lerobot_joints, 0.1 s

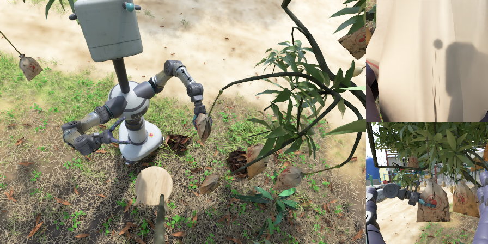R joints 155 45 65 62 19 -47 38, 325 -160 1357, 35 87 34, 93 -37 0, 83, tips 0 -50 96, 8 49 97, -8 49 97. L joints 165 16 22 65 -8 -38 72, 456 153 1223, 88 -33 -35, -37 -92 -7, 56, tips 0 35 96, 8 -32 97, -8 -33 97. Torso joints 198. Camera 617 -223 2084, -25 33 -91, 61 79 12
{"right_j1.pos": 155.0, "right_j2.pos": 45.3, "right_j3.pos": 65.4, "right_j4.pos": 62.3, "right_j5.pos": 18.7, "right_j6.pos": -47.3, "right_j7.pos": 38.2, "right_grip.pos": 100, "right_thumb_x.pos": 0.0, "right_thumb_y.pos": -49.8, "right_thumb_z.pos": 96.1, "right_index_x.pos": 7.6, "right_index_y.pos": 49.0, "right_index_z.pos": 96.9, "right_middle_x.pos": -7.6, "right_middle_y.pos": 49.0, "right_middle_z.pos": 96.9, "left_j1.pos": 165.5, "left_j2.pos": 16.3, "left_j3.pos": 21.6, "left_j4.pos": 64.6, "left_j5.pos": -7.9, "left_j6.pos": -37.7, "left_j7.pos": 72.0, "left_grip.pos": 67, "left_thumb_x.pos": 0.0, "left_thumb_y.pos": 34.6, "left_thumb_z.pos": 95.7, "left_index_x.pos": 7.6, "left_index_y.pos": -32.3, "left_index_z.pos": 96.9, "left_middle_x.pos": -7.6, "left_middle_y.pos": -33.3, "left_middle_z.pos": 97.0, "t1.pos": 198.2}

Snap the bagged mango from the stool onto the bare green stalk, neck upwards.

{"right_j1.pos": 155.0, "right_j2.pos": 45.3, "right_j3.pos": 65.4, "right_j4.pos": 62.3, "right_j5.pos": 18.7, "right_j6.pos": -47.3, "right_j7.pos": 38.2, "right_grip.pos": 100, "right_thumb_x.pos": 0.0, "right_thumb_y.pos": -49.8, "right_thumb_z.pos": 96.1, "right_index_x.pos": 7.6, "right_index_y.pos": 49.0, "right_index_z.pos": 96.9, "right_middle_x.pos": -7.6, "right_middle_y.pos": 49.0, "right_middle_z.pos": 96.9, "left_j1.pos": 165.7, "left_j2.pos": 16.5, "left_j3.pos": 21.5, "left_j4.pos": 65.4, "left_j5.pos": -7.9, "left_j6.pos": -37.3, "left_j7.pos": 72.1, "left_grip.pos": 49, "left_thumb_x.pos": 0.0, "left_thumb_y.pos": 5.3, "left_thumb_z.pos": 89.7, "left_index_x.pos": 7.6, "left_index_y.pos": -7.9, "left_index_z.pos": 92.0, "left_middle_x.pos": -7.6, "left_middle_y.pos": -9.0, "left_middle_z.pos": 93.1, "t1.pos": 198.2}
